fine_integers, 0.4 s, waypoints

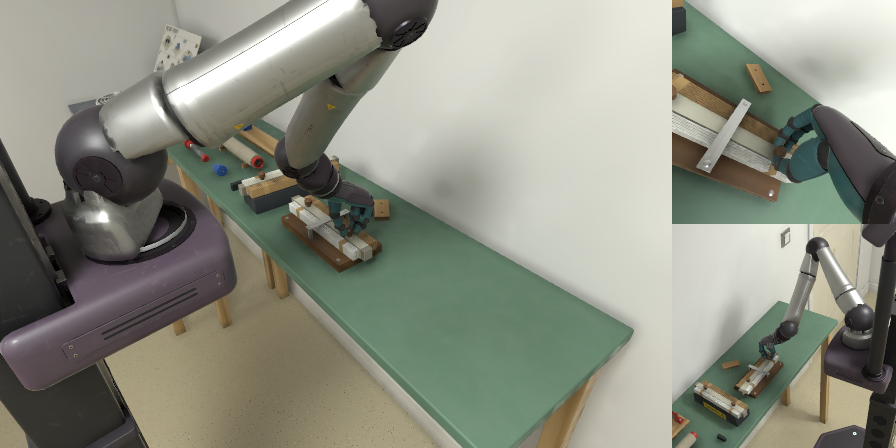R 459 63 67, 0 2 -100, 99 -11 0, 10, tips 14 33 124, 23 58 124, 6 58 125, -10 43 56, -22 42 51. Base. Camera -29 -531 594, 50 66 -56, 77 -63 -5
45898,6258,6723,-23331,-20839,-143,1016,1409,3258,12403,2308,5767,12435,565,5780,12461,-1015,4331,5577,-2182,4161,5083,0,0,0

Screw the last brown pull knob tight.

45898,6258,6723,-30725,-6538,45,0,1613,4815,11896,2204,5270,12242,550,5215,12191,-1046,4277,5588,-2111,4077,5169,8,-5,-2
